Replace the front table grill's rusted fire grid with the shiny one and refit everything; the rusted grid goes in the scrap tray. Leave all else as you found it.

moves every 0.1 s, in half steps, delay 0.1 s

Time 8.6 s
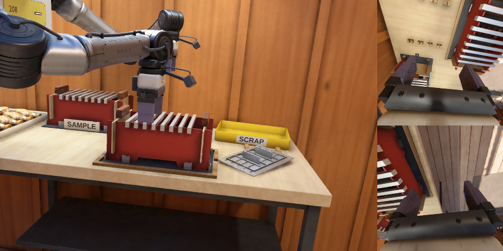C514 R478544454500600500489500401094e423505393 L482522553500600500489500401094e434507612

hold
R500496500 L500494500
R500482500e500482500 L500482500e500482500
R500466500e500464500 L500466500e500464500
R502452500e500454500 L502454500e500454500
R500446500e502454500 L500446500e502454500
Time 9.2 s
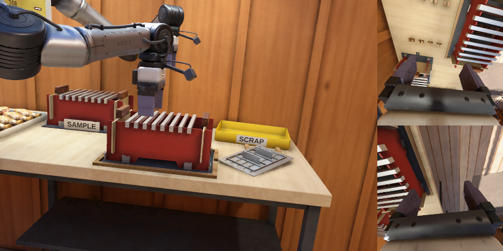C514 R478537453500600500489500401094e423498393 L482516553500600500489500401094e434501612

R500450502e502456500 L500450500e502456500
R500458500e500458500 L500458500e500458500
R500460500e500458500 L500460500e500458500
R500460500e500458500 L500460500e500458500
R500470500e498462500 L500470500e496462500
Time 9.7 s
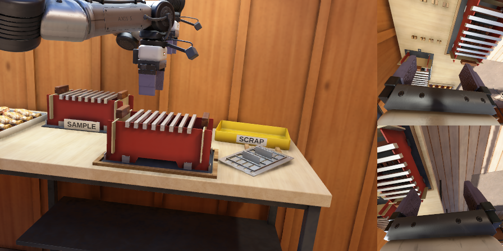C514 R478525454500600500489500401094e423487393 L482503553500600500489500401094e435489612

R500486500e498478500 L500486500e494476502
Le498492500
hold
hold
hold
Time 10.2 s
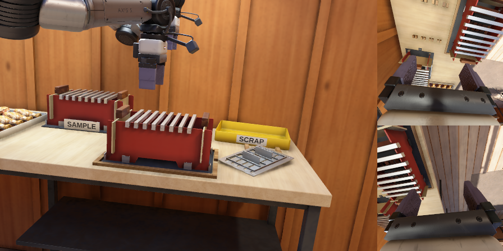C514 R478523454500600500489500401094e423484394 L482502553500600500489500401094e434486612

R492500504500490500460 L502522492500500500460e502492506
R482504507500478500460 L509548480500500500460e506484508
R470508513500464500460 L521568453500500500460e524480489
R461510519500454500500 L532574427500496500500e535496457
R459512519500450500500 L530558431500478500460e530514445
